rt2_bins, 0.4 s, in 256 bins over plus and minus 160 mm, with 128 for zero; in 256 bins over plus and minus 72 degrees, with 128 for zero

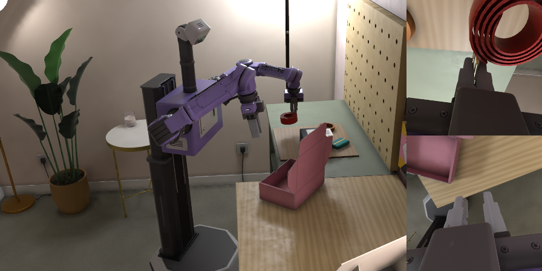R 479 -335 349, 18 2 -98, 18 -98 1, 28. L 414 425 113, -4 17 -98, -96 -27 -1, 7. Base. Camera 996 -1786 1063, -41 81 -42, 91 41 -8

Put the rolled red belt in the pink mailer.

0 128 128 128 128 128 128 179 129 128 140 128 128 128 255 128 128 128
